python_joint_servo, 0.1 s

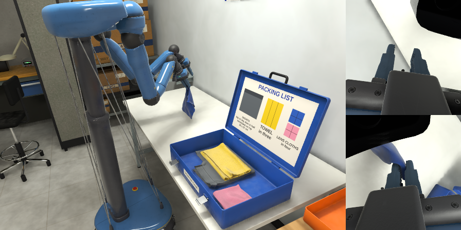R joints -28 10 115 -18 -100 -19, 523 -58 305, 48 -9 -87, 55 -75 38, 11. L joints -22 23 104 -5 -98 -118, 606 24 351, 48 -10 -87, -57 72 -40, 30. Torso joints 837. Base. Camera -447 -1327 850, 49 76 -43, 82 -57 -7
right.servo_j([-0.489, 0.169, 2.003, -0.319, -1.752, -0.338])
right.gripper.move(0.011)
left.servo_j([-0.385, 0.403, 1.818, -0.092, -1.710, -2.056])
left.gripper.move(0.030)
torso.move(0.837)
base.move(0.000, 0.000, 0.000)

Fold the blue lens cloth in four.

right.servo_j([-0.491, 0.171, 2.011, -0.317, -1.754, -0.309])
right.gripper.move(0.006)
left.servo_j([-0.320, 0.436, 1.824, -0.033, -1.740, -2.007])
